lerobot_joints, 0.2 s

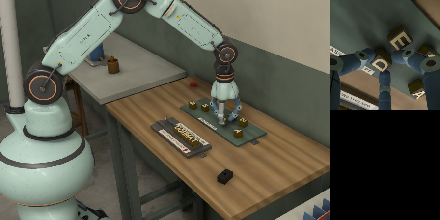R joints 25 38 87 5 48 53, 491 -240 35, 0 0 -100, 14 -99 0, 29, tips 0 -24 147, 16 10 146, -21 12 147. Torso joints 269. Base. Camera -289 -1203 756, 43 76 -48, 85 -53 -8
{"j1.pos": 25.3, "j2.pos": 37.6, "j3.pos": 87.4, "j4.pos": 4.9, "j5.pos": 47.9, "j6.pos": 53.5, "grip.pos": 20, "thumb_x.pos": 0.0, "thumb_y.pos": -24.3, "thumb_z.pos": 146.7, "index_x.pos": 16.4, "index_y.pos": 9.7, "index_z.pos": 146.5, "middle_x.pos": -20.7, "middle_y.pos": 11.8, "middle_z.pos": 147.1, "t1.pos": 269.3, "forward.pos": 0.0, "left.pos": 0.0, "turn_left.pos": 0.0}

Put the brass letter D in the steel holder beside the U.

{"j1.pos": 25.3, "j2.pos": 37.6, "j3.pos": 87.4, "j4.pos": 4.9, "j5.pos": 47.8, "j6.pos": 53.5, "grip.pos": 18, "thumb_x.pos": 0.0, "thumb_y.pos": -24.3, "thumb_z.pos": 146.5, "index_x.pos": 12.4, "index_y.pos": 6.7, "index_z.pos": 146.5, "middle_x.pos": -20.9, "middle_y.pos": 11.2, "middle_z.pos": 146.9, "t1.pos": 269.3, "forward.pos": -0.1, "left.pos": 0.0, "turn_left.pos": 0.0}
